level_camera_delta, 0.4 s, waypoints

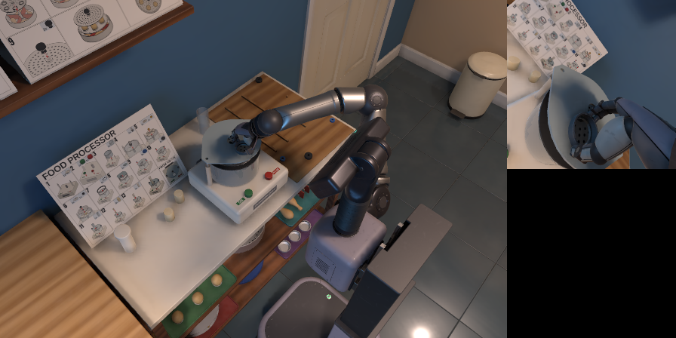R -28 1021 867, 1 100 2, -73 0 69, 48, tips 12 9 104, 20 70 105, 5 70 105, -8 36 47. Base. Camera 1257, 0 80 61, 100 0 0

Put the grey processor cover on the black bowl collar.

R500508500502500499485t504531493i498481497m500487497r500499501 B500500500
